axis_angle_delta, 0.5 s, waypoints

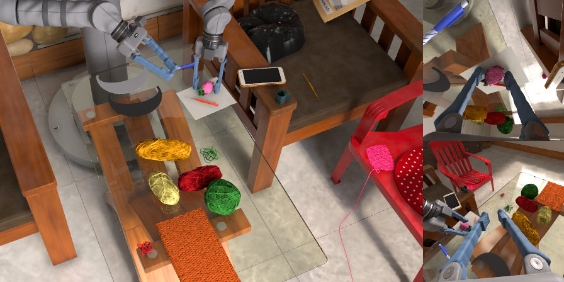R 481 -5 210, 72 46 -53, 59 -80 11, 22. L 448 154 23, 23 -25 -94, 72 69 0, 54. Camera 1523 -622 1465, -48 37 -80, 56 83 4

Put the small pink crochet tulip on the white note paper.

right position: 0.0 0.0 0.0
left position: -0.5 2.6 10.7
